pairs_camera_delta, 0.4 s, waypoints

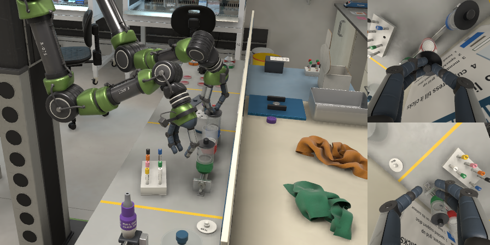R -4 83 1241, -3 90 43, -70 -33 63, 24, tips 0 -21 146, 12 20 146, -12 20 147. L 105 -53 1427, -3 90 44, 85 -21 49, 7, tips 0 13 144, 12 -11 146, -12 -12 146. Base. Camera 1622, 3 -90 -43

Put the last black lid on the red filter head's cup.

R: position x=+0 y=+0 z=+0 grip=-1 thumb thumb_x=+0 thumb_y=+0 thumb_z=+0 index index_x=+0 index_y=+0 index_z=+0 middle middle_x=+0 middle_y=+0 middle_z=+0 | L: position x=-6 y=+19 z=+18 rotation rx=-0.6 ry=+0.0 rz=+0.0 grip=-7 thumb thumb_x=+0 thumb_y=-9 thumb_z=-3 index index_x=+0 index_y=+9 index_z=-4 middle middle_x=+0 middle_y=+10 middle_z=-4 | base forward=+0 left=+0 turn_left=+0.0
